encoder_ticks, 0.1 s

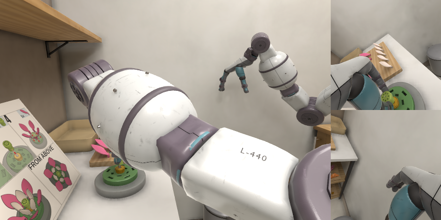R joints 66 19 -24 123 20 -116 34, 684 -113 1021, 0 0 -100, 100 0 0, 119, tips 21 -14 152, 30 130 154, 6 130 155. L joints 30 60 14 94 83 -77 -38, 629 597 897, 2 0 -100, -81 59 -2, 11, tips 21 -35 153, 23 -77 155, 9 -56 79. Torso joints 438. Base. Camera 110 858 1151, 74 -64 -21, -66 -75 -2
2804,2265,1771,3448,2279,732,2434,119,21,-14,152,30,130,154,6,130,155,2391,2727,2202,3123,2989,1176,1612,11,21,-35,153,23,-77,155,9,-56,79,438,0,0,2048

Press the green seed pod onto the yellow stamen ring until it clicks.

2804,2265,1771,3448,2279,732,2434,119,21,-14,152,30,130,154,6,130,155,2389,2723,2201,3120,2987,1180,1608,0,26,-63,144,28,-51,145,9,-56,78,438,0,0,2048
